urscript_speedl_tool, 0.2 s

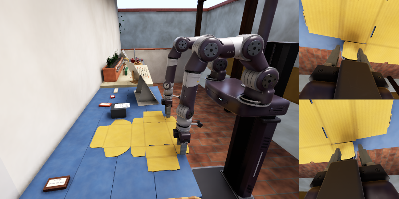R 126 534 985, 0 100 -8, -7 8 99, 56. L 157 537 623, 0 100 7, -7 -7 99, 56. Base. Camera 1344, -1 39 92, 100 1 0

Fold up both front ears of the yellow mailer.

speedl(in_tool([-0.003, 0.004, 0.072, 0.00, 0.00, 0.00]), a=5) # right
rq_move(103) # right
speedl(in_tool([-0.003, -0.009, 0.073, 0.00, 0.00, 0.00]), a=5) # left
rq_move(103) # left
set_base([0.000, 0.000, 0.00])
